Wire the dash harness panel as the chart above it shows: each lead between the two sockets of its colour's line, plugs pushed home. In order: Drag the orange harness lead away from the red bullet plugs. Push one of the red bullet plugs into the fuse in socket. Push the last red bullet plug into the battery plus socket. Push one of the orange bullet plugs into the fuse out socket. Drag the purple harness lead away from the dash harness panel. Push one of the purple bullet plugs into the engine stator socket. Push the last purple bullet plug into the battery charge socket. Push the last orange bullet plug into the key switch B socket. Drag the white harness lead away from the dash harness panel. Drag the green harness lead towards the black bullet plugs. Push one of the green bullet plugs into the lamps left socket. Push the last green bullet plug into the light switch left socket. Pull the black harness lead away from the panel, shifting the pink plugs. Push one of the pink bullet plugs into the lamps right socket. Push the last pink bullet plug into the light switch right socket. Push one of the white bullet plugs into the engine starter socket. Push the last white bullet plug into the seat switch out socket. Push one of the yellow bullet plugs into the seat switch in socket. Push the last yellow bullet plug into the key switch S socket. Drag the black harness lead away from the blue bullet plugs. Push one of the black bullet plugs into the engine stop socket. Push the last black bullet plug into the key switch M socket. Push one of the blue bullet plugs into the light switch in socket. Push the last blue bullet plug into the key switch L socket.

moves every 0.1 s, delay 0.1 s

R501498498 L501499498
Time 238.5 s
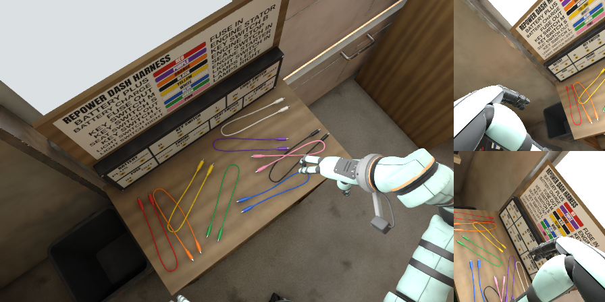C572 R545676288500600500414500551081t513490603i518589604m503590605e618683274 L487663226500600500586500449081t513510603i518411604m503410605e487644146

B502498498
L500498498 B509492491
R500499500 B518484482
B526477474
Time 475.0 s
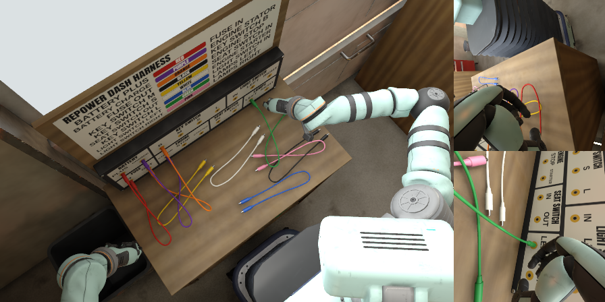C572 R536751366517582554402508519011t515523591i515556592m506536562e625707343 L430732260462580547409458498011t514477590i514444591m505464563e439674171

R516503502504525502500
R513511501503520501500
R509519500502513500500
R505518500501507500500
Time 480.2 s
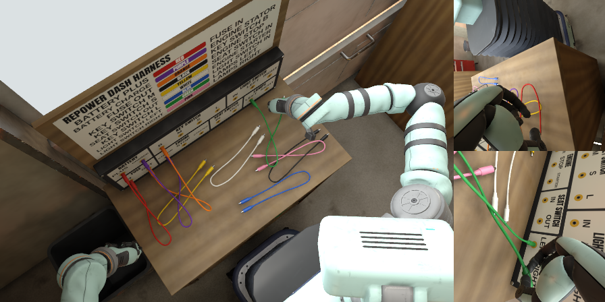C572 R537746363528579555404525513002t514529591i515548592m506538552e621704345 L430732260462580547409458498011t514477590i514444591m505464563e439674171

R490493494499476488500
R489493493500476488500
R489492493501476488500
R489490493501476488500
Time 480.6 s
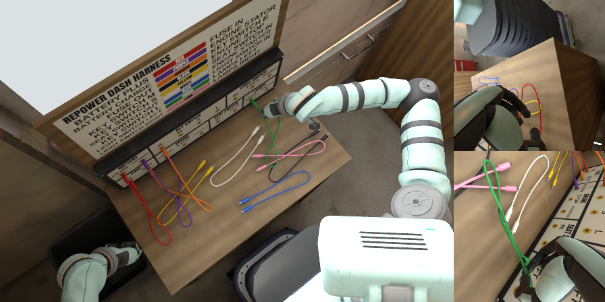C572 R532743361520575563412542478002t515529591i515548592m506538552e616701347 L430732260462580547409458498011t514477590i514444591m505464563e439674171

R488489496503477489500
R487490500504479490500
R486493508502486493500
R485495515501493497500
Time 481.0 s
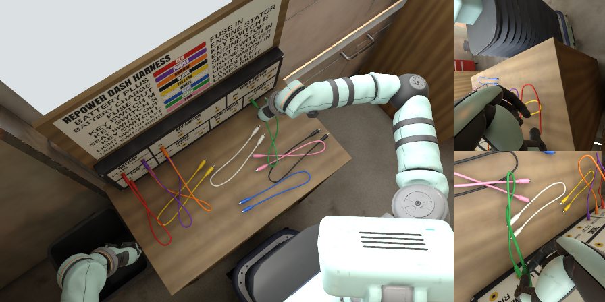C572 R526739361510570571431556454002t516529591i515548592m506538552e609699348 L430732260462580547409458498011t514477590i514444591m505464563e439674171

R488497515
R493498510
hold
R501498500t500516490i503485490
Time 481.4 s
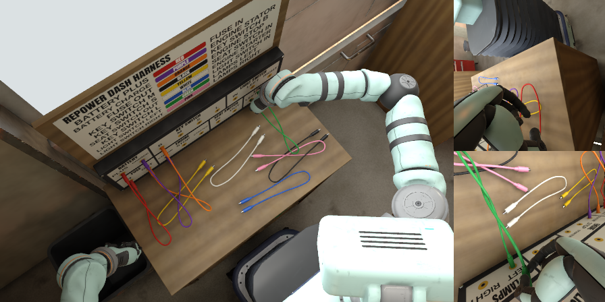C572 R521739366509570571434558452002t516529591i515548592m506538552e603699349 L429732260462580547409458498011t514477590i514444591m505464563e439674171

Rt499512493i502489493
Rt499508495i502492495
hold
Rt501507496
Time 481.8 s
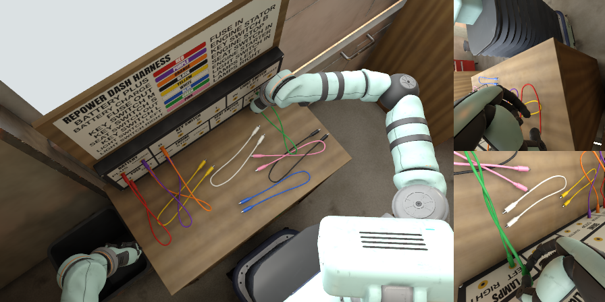C572 R521738366509569572434558452001t514529590i518548592m506538552e603699349 L430732260462580547409458498011t514477590i514444591m505464563e439674171

hold
hold
hold
hold
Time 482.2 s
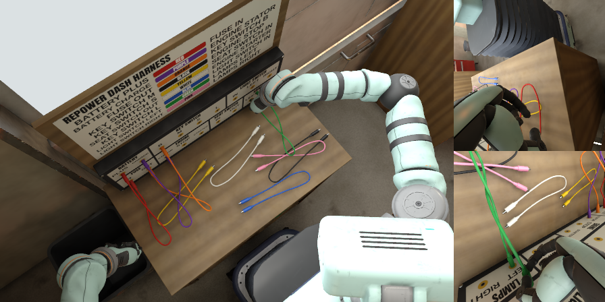C572 R521739366509569572434558452001t513529590i517548592m506538552e603699349 L430732260462580547409458498011t514477590i514444591m505464563e439674171

hold
hold
R501499500500499500500
Rt503508497
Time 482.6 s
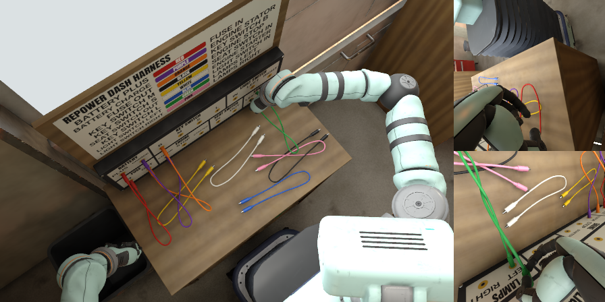C572 R521739366508569572434558452001t513529590i517548592m506538552e603699349 L430732260462580547409458498011t514477590i514444591m505464563e439674171

hold
R501498499
hold
hold
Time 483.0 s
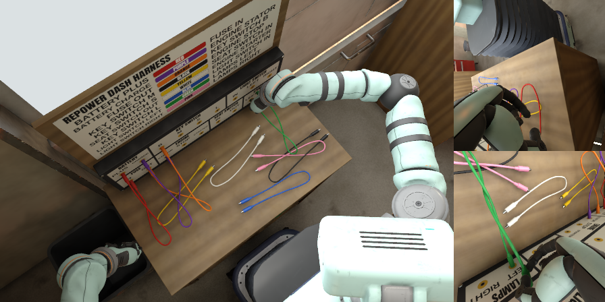C572 R521739366508569572434558452002t515529591i517548592m506538552e603699349 L430732260462580547409458498011t514477590i514444591m505464563e439674171

R499498500502502501500
R496496501504504503500
R496495502503503503500
R497497503
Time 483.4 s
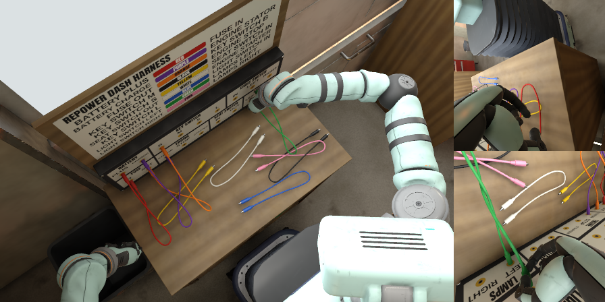C572 R520738367509567573432558455002t515529591i517548592m506538552e602699349 L430732260462580547409458498011t514477590i514444591m505464563e439674171

R498499503501501500500
R499499502
R499498502
R499498503
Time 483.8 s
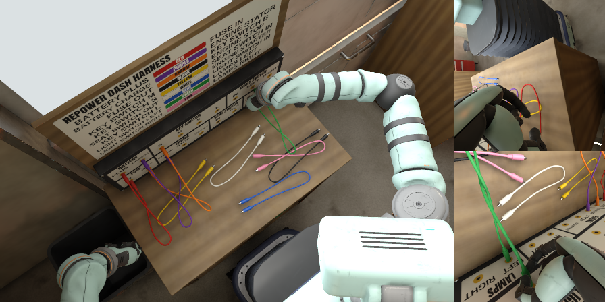C572 R518738368510566574431558457002t515529591i517548592m506538552e601699349 L430732260462580547409458498011t514477590i514444591m505464563e439674171

Rt501509496i500491495
R500499502t501511495i500490494
Rt502513493i502488492
Rt502515492i503487492
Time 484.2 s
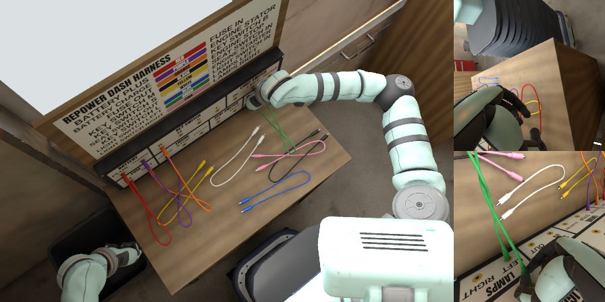C572 R518738368510566574431558457002t516529591i515548592m506538552e600700349 L430732260462580547409458498011t514477590i514444591m505464563e439674171

Rt502517490i504485490
R501498502t502518489i504484489
R501497504
R500497505t501518489
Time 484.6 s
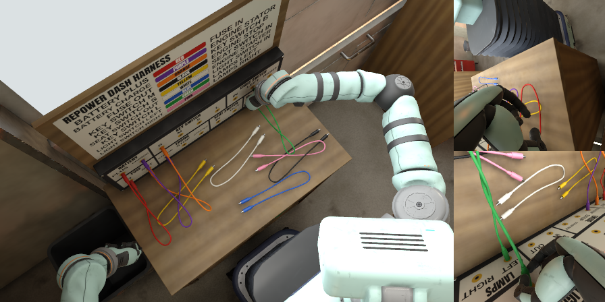C572 R518738368509566574431558457002t516529591i515548592m506538552e600700349 L430732260462580547409458498011t514477590i514444591m505464563e439674171

R500497506
R500497506
R500497507
R500498507
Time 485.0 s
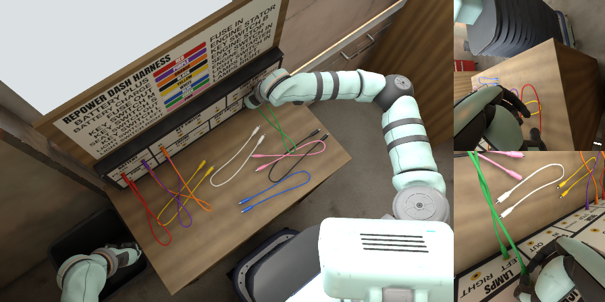C572 R517737369509567574431558457002t516529591i515548591m506538552e600699349 L430732259462580547409458498011t514477590i514444591m505464563e439674171

R499498508
R499499508
R499499508
hold
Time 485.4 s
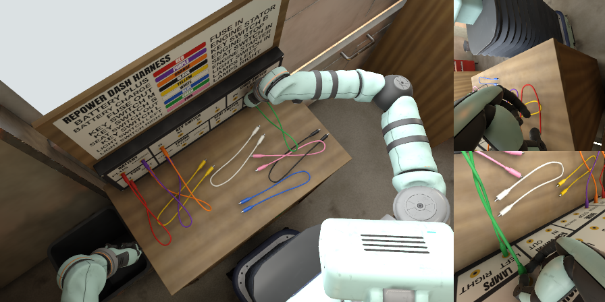C572 R517737370509567574431558457001t517528591i516547590m506538552e599699349 L430732259462580547409458498011t514477590i514444591m505464563e439674171

Ri503486492
hold
R501499505
hold
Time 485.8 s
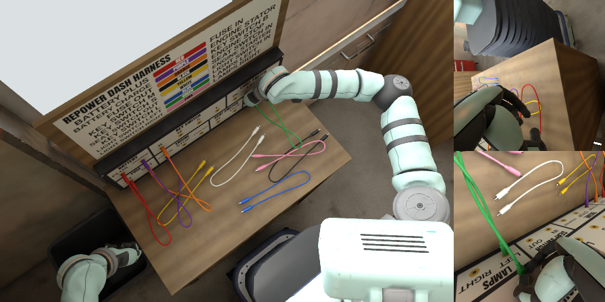C572 R516737371509566574431558457001t517528591i516546589m506538552e599699349 L430732259462580547409458498011t514477590i514444591m505464563e439674171

hold
hold
hold
Rt500518487i502487494
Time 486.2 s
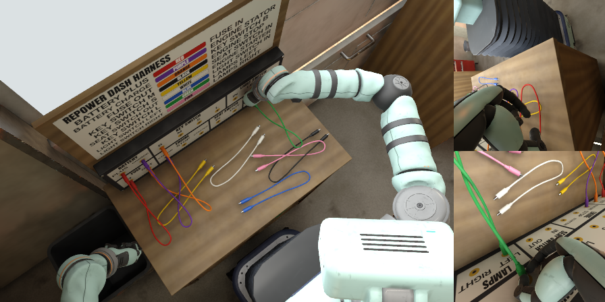C572 R516737371509566574431558457001t516529591i516546589m506538552e599699349 L430732259462580547409458498011t514477590i514444591m505464563e439674171

hold
R501500504
R501500503
R500500502
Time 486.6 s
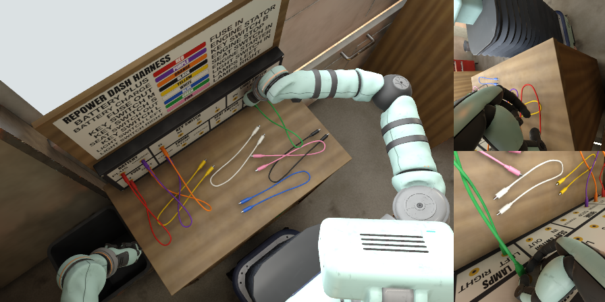C572 R516737371510566574430558457001t516529591i517546589m506538552e599699349 L430732259462580547409458498011t514477590i514444591m505464563e439674171

hold
R499500503
R498500505
R498500506
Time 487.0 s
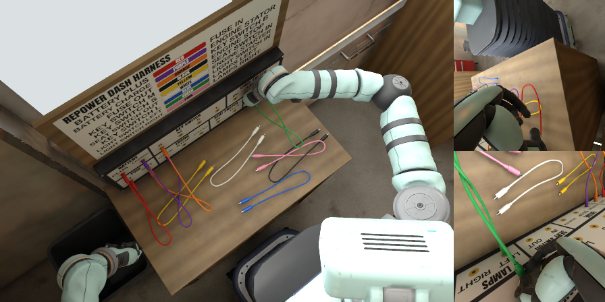C572 R516737371510566574430558457001t515528591i517546590m506538552e598699349 L430732260462580547409458498011t514477590i514444591m505464563e439674171

Rt502514492i502489494
hold
Rt502513493i502488493m500500501
Rt503514492
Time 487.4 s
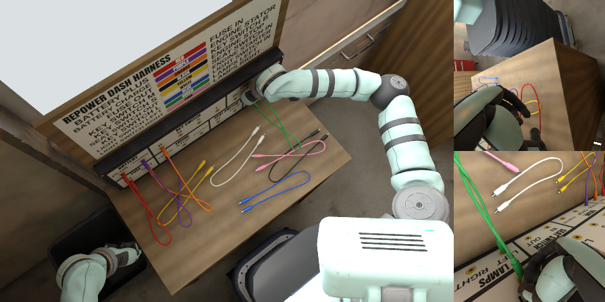C572 R515737372509566574431558457000t515534588i517542589m506538552e597699349 L429732260462580547409458498011t514477590i514444591m505464563e439674171

Ri503487492
hold
R501499500
Rt503515491
R502499501i503487491
hold
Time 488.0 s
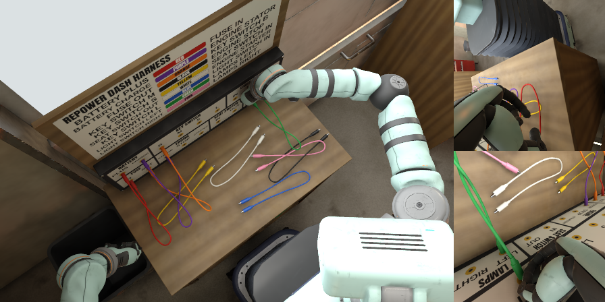C572 R515736372510566574431558457000t514534589i516541590m506538553e597699349 L429732260462580547409458498011t514477590i514444591m505464563e439674171

R501499499t503516490
hold
Ri503486490
Rt503515490i503487490
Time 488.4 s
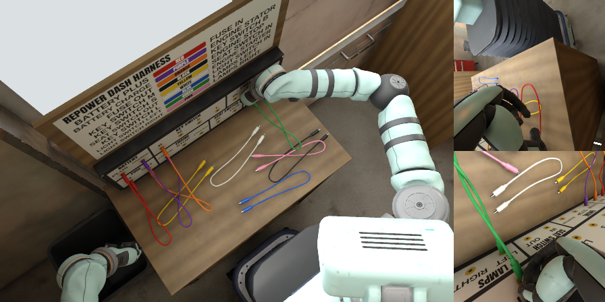C572 R514736371510566574431558457000t514535589i516541590m506538553e597699349 L429732260462580547409458498011t514477590i514444591m505464563e439674171

hold
Rt503514490i504488490
hold
Rt503513490i504489490
hold
R502499501t502509492i503494493m500500501
R503500503t501497498i501505499m500500502
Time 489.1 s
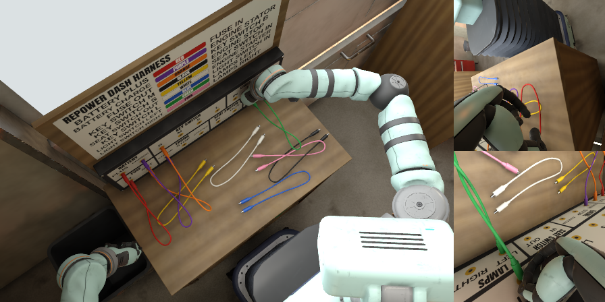C572 R514736371510566574431558457000t514535589i516541590m506538553e597699349 L430732260462580547409458498011t514477590i514444591m505464563e439674171

R503501503t500486502i499516502m500498506
Rt499483504i498518504m500499505
Rm500500505
Rt500495500i499505501m500500504
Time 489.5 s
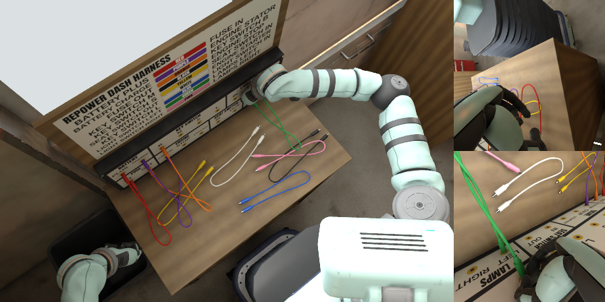C572 R515737372509566574431558457008t514525590i516554591m506536557e598700349 L430732259462580547409458498011t514477590i514444591m505464563e439674171

Rt500500499m500500505
Rt500502499i500498500m500501505
Rt500502500m499501506
Rm499502505
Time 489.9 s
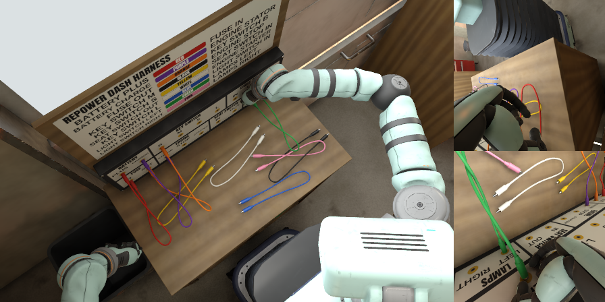C572 R515737372509566574431558457015t514520590i515559592m505535561e598700349 L430732260462580547409458498011t514477590i514444591m505464563e439674171

R500499501i500499499
Rt500501500m500502503
Rm500501502
Rt500501500
hold
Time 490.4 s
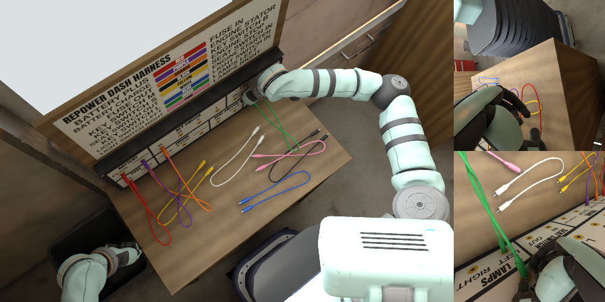C572 R515737372509566574431558457012t514522591i515557591m504537566e598700349 L430732260462580547409458498011t514477590i514444591m505464563e439674171

Rm501501500
hold
Rm501501499
Rm501501499
R501499500500500500500m501501498
R503500498499499500500i499499500
R505501496498498499500i500498500m500500498
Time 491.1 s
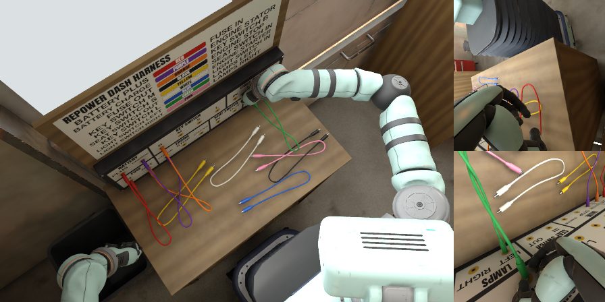C572 R516737372509566574431558456013t514523591i515557591m506538564e598700349 L430732260462580547409458498011t514477590i514444591m505464563e439674171

R506501494m500499498
R506500494499498500500
R507500495499498499500m500499499
R505500497499499499500
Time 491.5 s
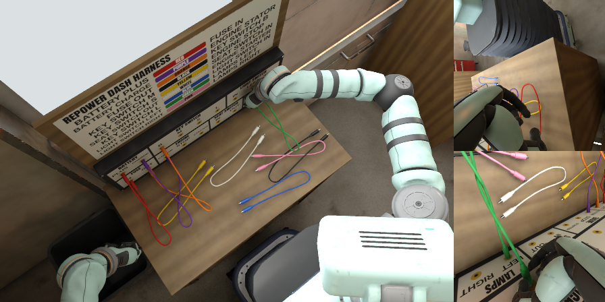C572 R518738370507568573433558453011t514523591i515556591m506537562e600700349 L430732260462580547409458498011t514477590i514444591m505464563e439674171

hold
hold
hold
R501498499
hold
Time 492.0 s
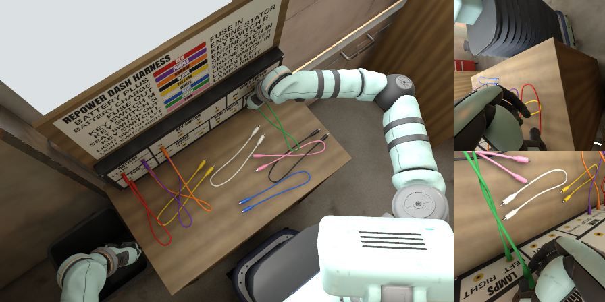C572 R518739369507568573434558452011t514523591i515555591m506537562e601700349 L430732260462580547409458498011t514477590i514444591m505464563e439674171

R502498499
R502498499
R501498499
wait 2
Rt501503500i500498500
Rt500505500i500496501
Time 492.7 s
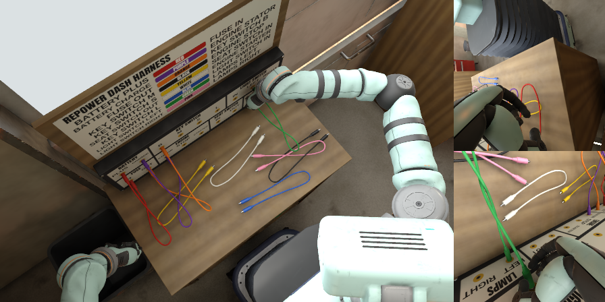C572 R518738369507568573434558452011t514523591i515555591m506537562e601700349 L430732260462580547409458498011t514477590i514444591m505464563e439674171

Ri500496501
Rt500503500i500495500
Ri501495500
Rt501501500i501494500
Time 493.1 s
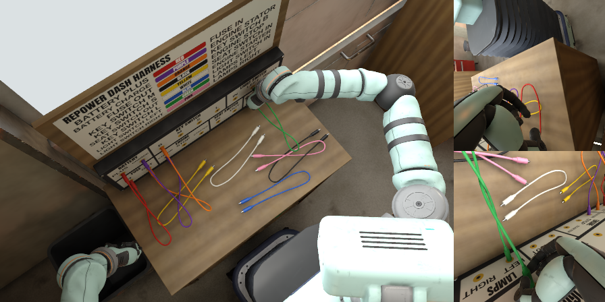C572 R518738369507568573434558452004t514527591i515551592m506537562e601700349 L430732260462580547409458498011t514477590i514444591m505464563e439674171

Rt501502500i501495500
Rt500499499i500499499
Rt500505497i501494496m500500499
Rt501512493i502488492m500500497
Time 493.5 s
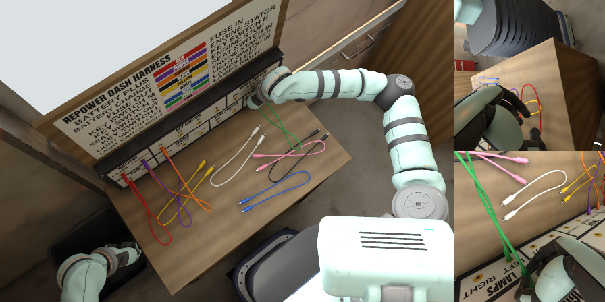C572 R518738369507568573434558452003t515527591i516548592m506537562e601700349 L429732260462580547409458498011t514477590i514444591m505464563e439674171

Rt502517490i503485489
Rt502516491m500500497
Rt502517491i503484489m500500497
hold
Rm500500497
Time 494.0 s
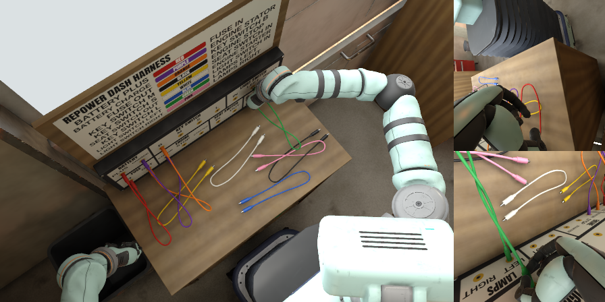C572 R518738369507568573434558452001t514528590i516547592m506537558e601700349 L430732260462580547409458498011t514477590i514444591m505464563e439674171

Rt503517490i504483488
R500497501
R499496502m500500498
R498496503
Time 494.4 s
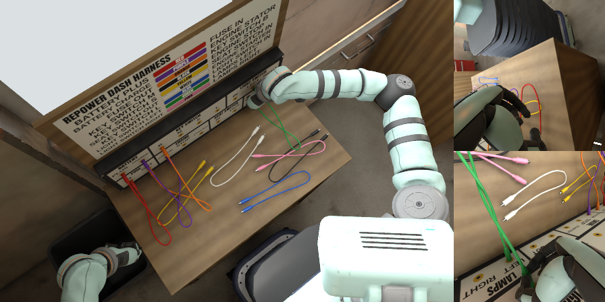C572 R518738369507569572434558452001t514528590i515547592m506537555e601699349 L430732260462580547409458498011t514477590i514444591m505464563e439674171

R498497504
R498497505m500501498
R498497505
R498498506
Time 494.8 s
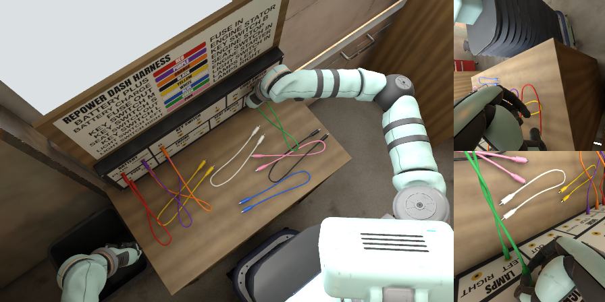C572 R517738370507569572434558452002t516529590i515547592m506538553e600699349 L430732259462580547409458498011t514477590i514444591m505464563e439674171

R498498506
hold
hold
hold
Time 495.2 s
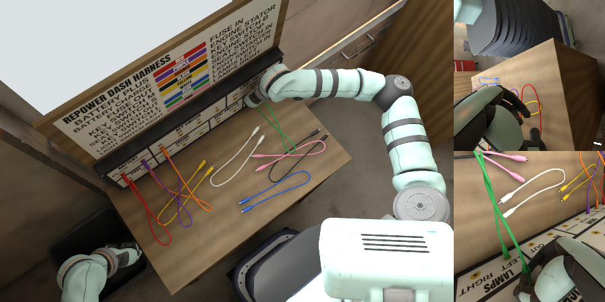C572 R517738370507569572434558452002t517529590i515547592m506538552e599700349 L430732259462580547409458498011t514477590i514444591m505464563e439674171

R500498505
Rt499516491
hold
R500499506
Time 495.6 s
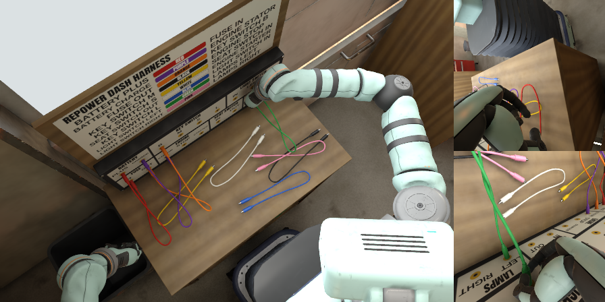C572 R517738370507569572434558452002t517529590i515547592m506538552e599700349 L430732259462580547409458498011t514477590i514444591m505464563e439674171

R499499507
R499498506
hold
hold
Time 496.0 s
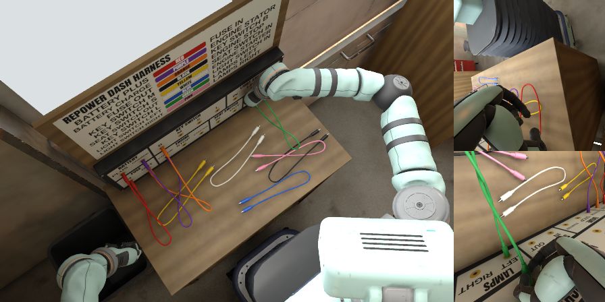C572 R517738371507569572434558452002t517529590i515547592m506538552e599700349 L430732260462580547409458498011t514477590i514444591m505464563e439674171

hold
hold
hold
R501497503t499508496i502490494
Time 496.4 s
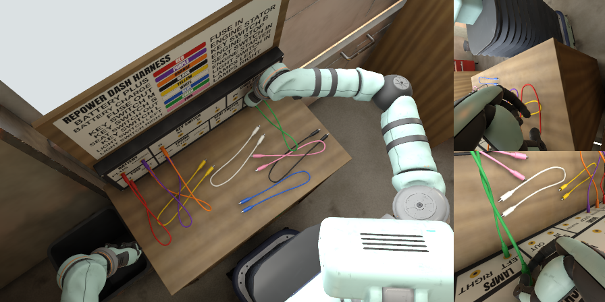C572 R517738371507569572434558452002t517529590i515547592m506538552e599700349 L430732260462580547409458498011t514477590i514444591m505464563e439674171

R502497502t500499500i500499500
R503497501i500501500
Rt500498500i500502500
R503495497t500497500i500502499
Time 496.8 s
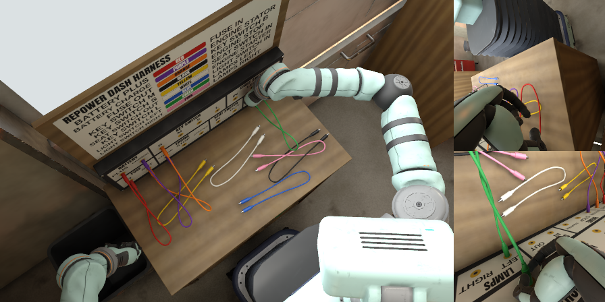C572 R517738371507568573434558452003t517528590i515549593m506538552e599699349 L429732260462580547409458498011t514477590i514444591m505464563e439674171

R503491490t500496500i500502499
R504486480t499495501i499507499m500499504
R505483472t498497501i499506500m500499505
R505489470i499504500
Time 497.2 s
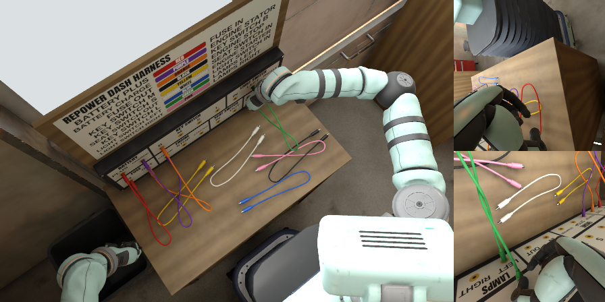C572 R518734365507568573434558452010t516524590i515554592m506537554e600697349 L430732260462580547409458498011t514477590i514444591m505464563e439674171

R506497472m499500505
R505496482t499500500m499500505
R503492493
R501494498m500500503
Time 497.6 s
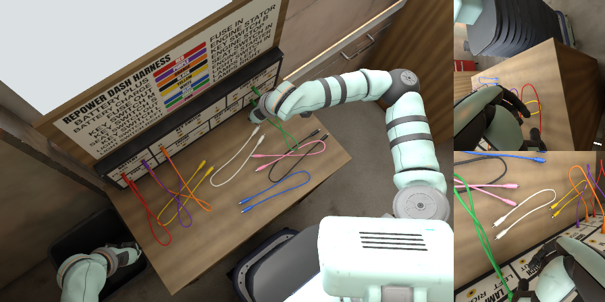C572 R520731356507568573434558452011t515523590i514556592m505537560e601694349 L430732260462580547409458498011t514477590i514444591m505464563e439674171

hold
R501498499
hold
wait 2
B496500500
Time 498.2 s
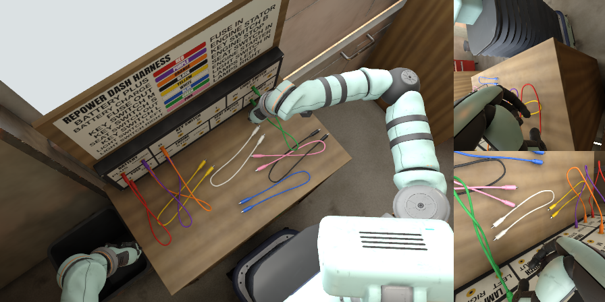C572 R519730355507568573434558452011t515523590i514556592m505537562e601693349 L430732260462580547409458498011t514477590i514444591m505464563e439674171

B484502499
B470503498
B464504497
B469503498
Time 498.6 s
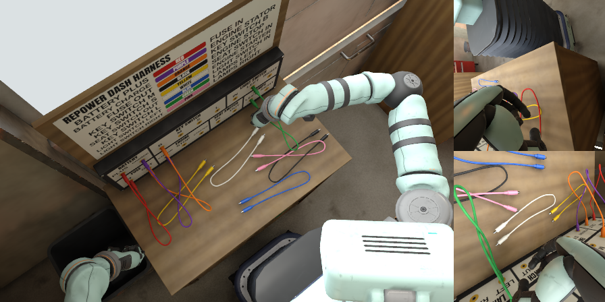C572 R521731353508569572434558452011t515523590i514556592m505537562e605693343 L431733258462580546409458498011t514477590i514444591m505464563e443674165

B482502499
hold
hold
hold
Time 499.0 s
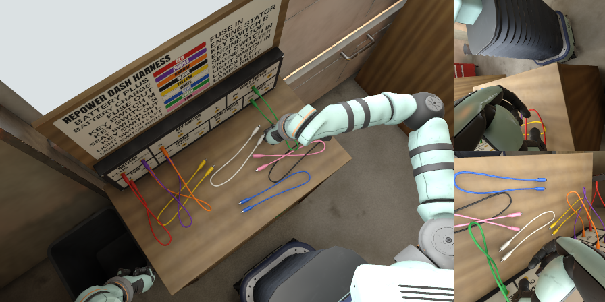C572 R529729340507568573434558453011t515523590i514556592m505537562e609693335 L439731246462579547409458498011t514477590i514444591m505464563e446675159

hold
hold
hold
hold
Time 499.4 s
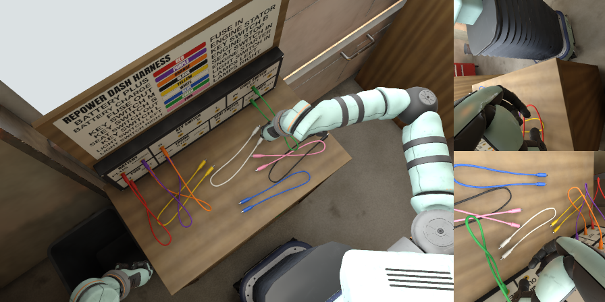C572 R528730342508568573434558453011t515523590i514556592m505537562e610693336 L438732247462580547409458498011t514477590i514444591m505464563e447674158

hold
hold
R505500499499502500500
R511501496498504501500
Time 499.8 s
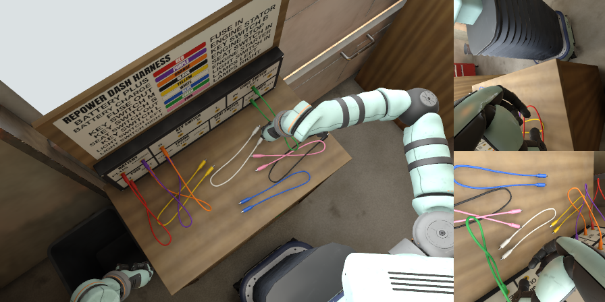C572 R528730343508569572434558452011t515523590i514556592m505537562e609693336 L437732248462580547409458498011t514477590i514444591m505464563e446674159

R518505495496507503500
R525510496495512505500
R533516496494517508500
R538520495493520512500
